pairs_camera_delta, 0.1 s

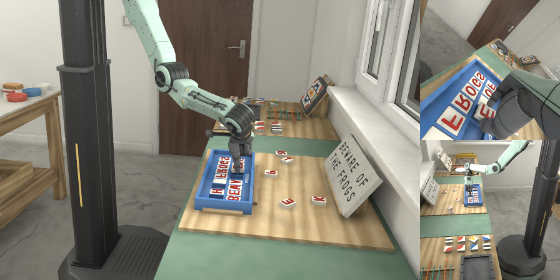R 99 87 1412, 6 90 43, 12 -43 89, 16, tips 19 32 149, 20 80 150, 8 54 76, -13 51 68. Base. Camera 614, 3 -94 -33

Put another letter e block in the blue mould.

position x=-2 y=+6 z=+2 rotation rx=+0.7 ry=+0.4 rz=+0.4 grip=-15 thumb thumb_x=+1 thumb_y=+10 thumb_z=-2 index index_x=+1 index_y=-10 index_z=-2 middle middle_x=+0 middle_y=+0 middle_z=+0 ring ring_x=+0 ring_y=+0 ring_z=+0 | base forward=+0 left=+0 turn_left=+0.0
